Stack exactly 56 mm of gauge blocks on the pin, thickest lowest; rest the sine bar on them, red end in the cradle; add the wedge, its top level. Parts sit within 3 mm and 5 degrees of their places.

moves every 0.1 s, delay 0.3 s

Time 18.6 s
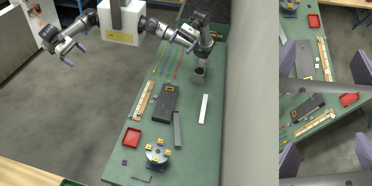C546 R420663473574561471447525419094e359687543 L546650477439554442423477559094e599694538

hold
R500498500 L500499500
R500495500e500495500 L500495500e500495500
R500489500e500489500 L500489500e500489500
R500484500e500484500 L500484500e500484500
R500480500e500480500 L500480500e500479500
R500476500e500476500 L500475500e501474501
R500472500e501474499 L500472500e502472502
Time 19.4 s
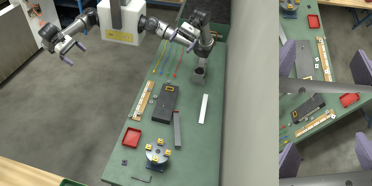C546 R420662473574561471447525419094e359685543 L546648477439554442423477559094e600692538

R500474500e501475499 L500474500e501473501
R500477500e500477500 L500477500e500477500
R500479500e499478500 L500479500e499479499
R500479500e500479500 L500479500e500479500
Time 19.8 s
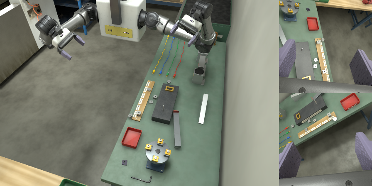C546 R420651473574561471447525419094e359675543 L546637477439554442423477559094e600681539

R500480500e500480500 L500479500e500479500
R500479500e500479500 L500479500e500478500
R500480500e500479500 L500480499e500480500
R499478500e500478500 L500479499e500479500
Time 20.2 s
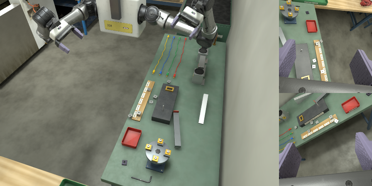C546 R420641473574561471447525419094e359665543 L546628477439554442423477559094e600672539

R500478500e500478500 L500478500e500478500
R500479500e500479500 L500479500e499480499
R500479500e500478500 L500478500e500479500
R500479500e500478500 L500478500e500479500
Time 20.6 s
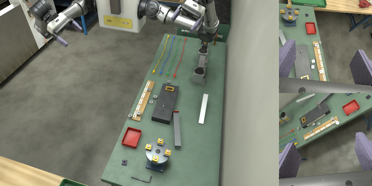C546 R420632473574561471447525419094e359657543 L546619477439554442423477559094e600663539

R500478500e500478500 L500478500e500478500
R500478500e500478500 L500479500e500479500
R500478500e500478500 L500478500e500478500
R500478500e500478500 L500477500e500477500
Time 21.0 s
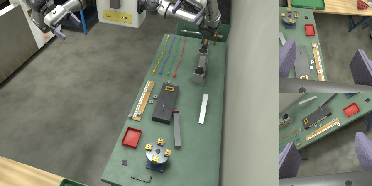C546 R420623473574561471447525419094e359647543 L546610477439554442423477559094e600653539

R500479500e500479500 L500479500e499479499
R500482500e499481501 L500483500e498485498
R500488500e499486501 L500488500e498490498
R500493500 L500493500
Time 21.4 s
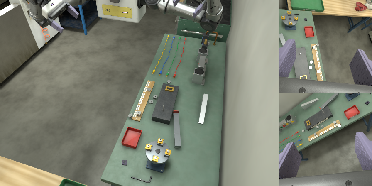C546 R420614473574561471447525419094e359638543 L546600477439554442423477559094e600644539

R500498500
hold
hold
hold
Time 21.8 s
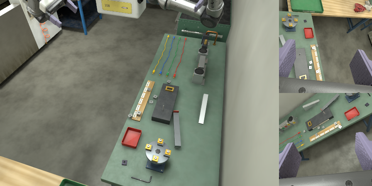C546 R420608473574561471447525419094e358632543 L546595477439554442423477559094e599639538

hold
B501500497
B502500486
B505500471
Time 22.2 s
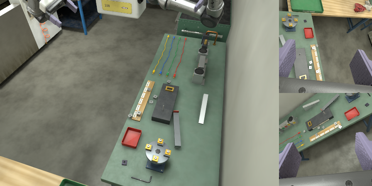C546 R420608473574561471447525419094e359632543 L546595476439554442423477559094e600639538

L499500500 B507500456
B510501444
B511501435
B512501429
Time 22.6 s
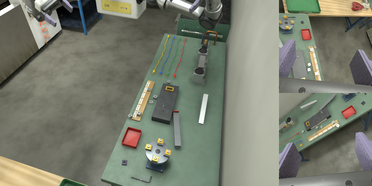C546 R414608474573561468444525421094e356632547 L540595473437554445425477562094e596639532

B513502425
B513503426
B512504430
B510504438
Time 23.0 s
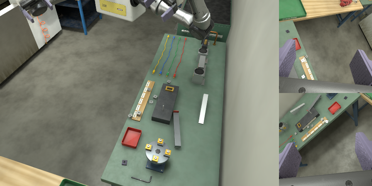C546 R385608483564561454429525434094e344632564 L507595456427554459440477576094e578639506

B508503448
B506502461
B503502475
hold
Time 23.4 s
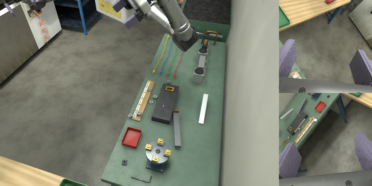C546 R363608495555561443418525448094e336632584 L479595446421555473454477586094e553639480

hold
hold
hold
hold
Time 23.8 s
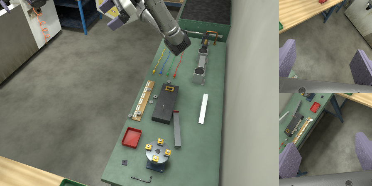C546 R354608502550561439415525454094e334632593 L465595444419554479462477589094e542639471

hold
R500500500 L498500501500501501500
L495501502500502501500e500499500
L491501504500503502500e502498501
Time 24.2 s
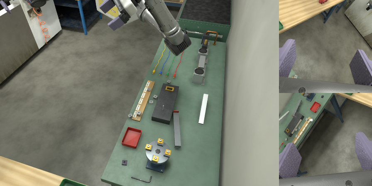C546 R354608502550561439415525454094e334632593 L466595444419554479461477589094e543639472

L488501505500504503500e502498501
L485502507501505504500e502498501
L482503509501506505500e504498502
L480503510502507507500e506498503
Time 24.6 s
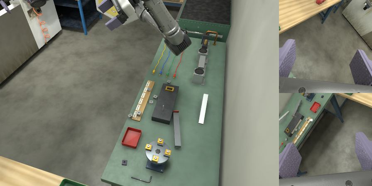C546 R354608502550561439415525454094e334632593 L463595445417552482465476590094e543639472

L477504512503508508500e504498502
L476504513504508509500e503498502
L475504514504508510500e503497502
L475505514506508511500e505496503
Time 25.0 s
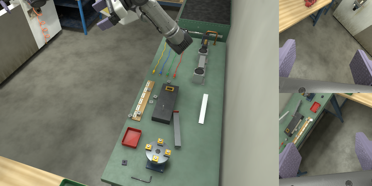C546 R354608502550561439415525454094e334632593 L455597449412546491476471593094e545638473

L475507515508507511500e506496503
L475507514509505512500e506495503
L476508511511504513500e506497503
L478508508513502514500e505496503
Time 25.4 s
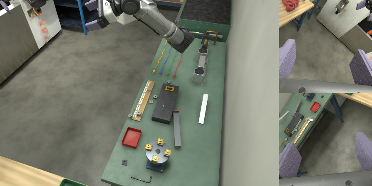C546 R354608502550561439415525454094e334632593 L444599455406533504491462592094e546637474

L480510505514499513500e507493504
L482513501515496513500e507494504
L485516495517493512500e507493504
L488520490518490511500e504493503
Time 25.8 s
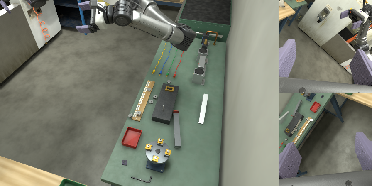C546 R354608502550561439415525454094e334632593 L435602459402513512504446584094e549635475

L491524485518487509500e505491503
L495531481519484507500
L500536477519480505500
L506543475518477502500
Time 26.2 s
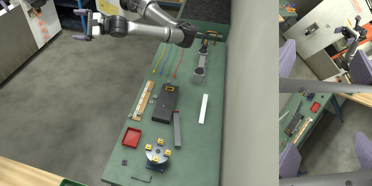C546 R354608502550561439415525454094e334632593 L429610457400494502505428569094e551632476

L512549474517475498500
L519557474517474495500
L526567477519473493500
L533579483523472490500
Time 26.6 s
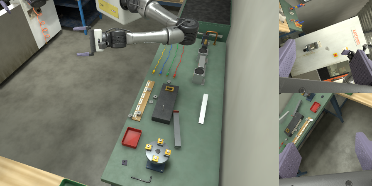C546 R354608502550561439415525454094e334632593 L429626447405493471492412547094e553628477

L541590492526471487500
L549594501527470484500
L556592512526471482500
L562588523524472479500
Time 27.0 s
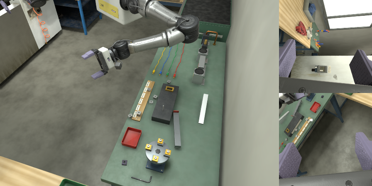C546 R354608502550561439415525454094e334632593 L441656439424517438469406511094e554626478

L566581533523474477500
L568572541522476476500
L568560546520478475500
L566547548518481475500
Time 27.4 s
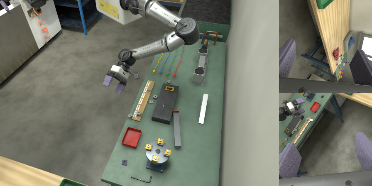C546 R354608502550561439415525454094e334632593 L465694445464558427450422462094e555629479

L562536549516484475500
L557526546515486476500
L550517543513489479500
L543510538511491481500
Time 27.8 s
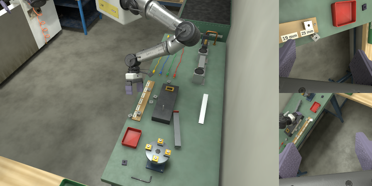C546 R354608502550561439415525454094e334632593 L490716462504580440445452432094e556633480

L536506532509493483500
L527503526507495487500
L520500520505496490500
L514499513504497493500
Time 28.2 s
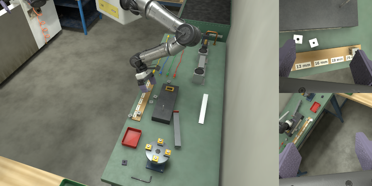C546 R354608502550561439415525454094e334632593 L514724482542582461448487416094e557636481

L507500507
L502500502501500499500
hold
hold
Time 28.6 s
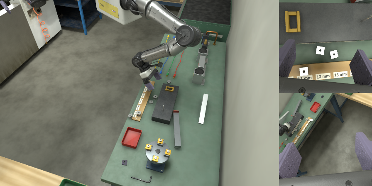C546 R354608502550561439415525454094e334632593 L522724489554578469451500413094e557637482

hold
L500505500500500500460
L500512500500500500460
L500522500500500500460e500520504
L500529500
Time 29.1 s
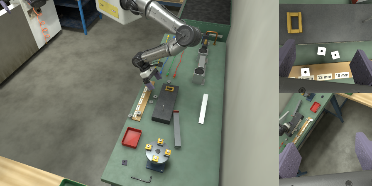C546 R354608502550561439415525454094e334632593 L522724489555578469451500413094e557637482

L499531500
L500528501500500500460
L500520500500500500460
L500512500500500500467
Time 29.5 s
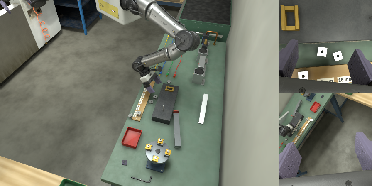C546 R354608502550561439415525454094e334632593 L522734489555578469451500413082e557645484

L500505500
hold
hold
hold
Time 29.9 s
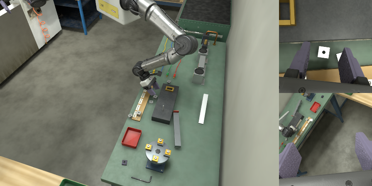C546 R354608502550561439415525454094e334632593 L522742489555578469451500413046e557653486

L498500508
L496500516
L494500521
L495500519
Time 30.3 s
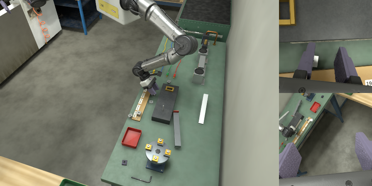C546 R354608502550561439415525454094e334632593 L522742490555578469451500413035e557653487

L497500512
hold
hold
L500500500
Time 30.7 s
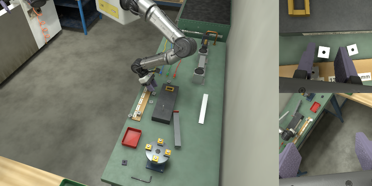C546 R354608502550561439415525454094e334632593 L520742497555578469451500413035e557658489

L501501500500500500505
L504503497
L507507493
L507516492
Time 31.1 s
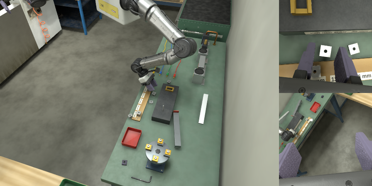C546 R354608502550561439415525454094e334632593 L520742498555578469451500413035e557659489

L505524494
L503522498
L501515499
L500507499
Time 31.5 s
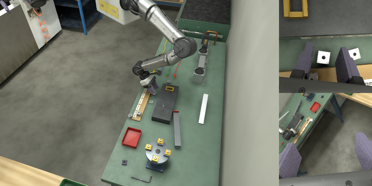C546 R354608502550561439415525454094e334632593 L522745495555578469451500413040e558658489

hold
hold
L500500500500500500472
hold
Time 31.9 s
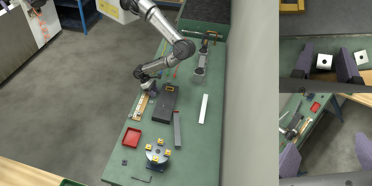C546 R354608502550561439415525454094e334632593 L523752495555578469451500413040e557663491

hold
hold
hold
hold
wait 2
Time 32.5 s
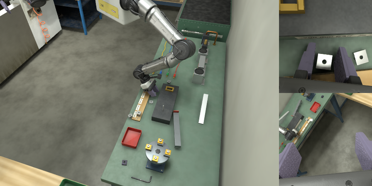C546 R354608502550561439415525454094e334632593 L523752495555578469451500413030e557663491

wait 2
L500494500
L500485499
L501472494500498500500
L503463487500497500500
L505460475500495500500
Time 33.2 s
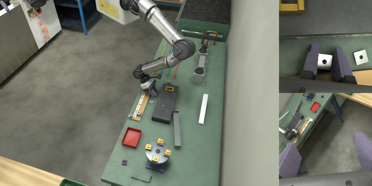C546 R354608502550561439415525454094e334632593 L523751495555578469451500413024e557662491

L507462465500494500500
L508467457500493500500
L509474453500493500500
L509481450500493500500
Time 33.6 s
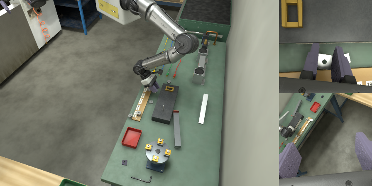C546 R354608502550561439415525454094e334632593 L524738490556578472455500411024e558648485

L509486450500494500500
L509493455499495500500
L507500463499496500500
L504505476
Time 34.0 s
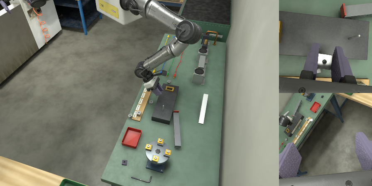C546 R354608502550561439415525454094e334632593 L528726470559578478464500407024e556630480

L502507488
L501506496500500499500
hold
L500500500500500500500
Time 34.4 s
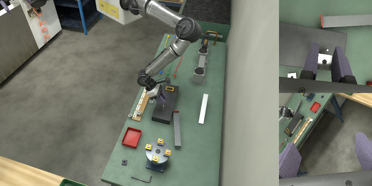C546 R354608502550561439415525454094e334632593 L531725455560578481470500405024e556629479

hold
hold
L502500500
L505501499
